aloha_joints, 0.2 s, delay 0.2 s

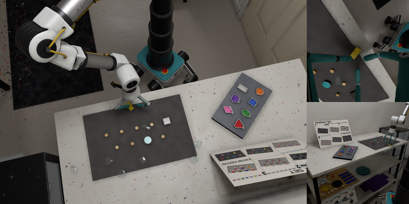R joints -19 91 -52 126 25 -43 -11, 210 -451 19, 5 -7 -100, 16 99 -6, 37, tips 0 -25 168, 22 12 168, -22 12 167. Torso joints 533. Base. Camera 544 -661 1242, -21 22 -95, 74 67 -1
[-0.331, 1.580, -0.901, 2.205, 0.431, -0.748, -0.186, 0.21, 0.000, -0.025, 0.168, 0.022, 0.012, 0.168, -0.022, 0.012, 0.167, 0.533, 0.000, 0.000, 0.000]

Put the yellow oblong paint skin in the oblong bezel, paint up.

[-0.348, 1.598, -0.924, 2.176, 0.403, -0.682, -0.057, 0.21, 0.000, -0.024, 0.167, 0.021, 0.012, 0.168, -0.021, 0.012, 0.167, 0.533, 0.000, 0.000, 0.000]
